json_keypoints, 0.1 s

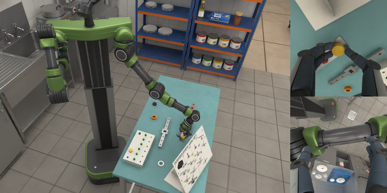R 253 -201 1659, 0 0 -100, 100 0 0, 126, tips 0 -75 146, 12 74 147, -12 74 147. L 408 638 951, 0 0 -100, 21 -98 0, 24, tips 0 22 145, 12 -20 146, -12 -19 146. Base. Camera 1488 92 2451, -72 15 -68, 17 98 3
{"right": {"points": [253.5, -200.6, 1778.6, 180.2, -200.8, 1658.8, 326.3, -200.7, 1658.5], "thumb": [0.0, -74.9, 145.6], "index": [11.5, 73.6, 146.7], "middle": [-11.5, 73.6, 146.7]}, "left": {"points": [408.2, 637.8, 1071.5, 412.6, 616.5, 951.4, 403.5, 660.0, 951.6], "thumb": [0.0, 22.1, 144.5], "index": [11.5, -19.5, 146.4], "middle": [-11.5, -19.5, 145.8]}, "base": [0.0, 0.0, 0.000]}

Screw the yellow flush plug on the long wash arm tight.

{"right": {"points": [253.5, -200.5, 1778.6, 180.2, -200.8, 1658.8, 326.3, -200.8, 1658.5]}, "left": {"points": [408.7, 637.6, 1070.9, 421.2, 617.5, 950.8, 395.5, 658.2, 951.0], "thumb": [0.0, 24.0, 144.4], "index": [11.5, -21.6, 146.3], "middle": [-11.5, -21.7, 145.7]}, "base": [0.0, 0.3, 0.000]}
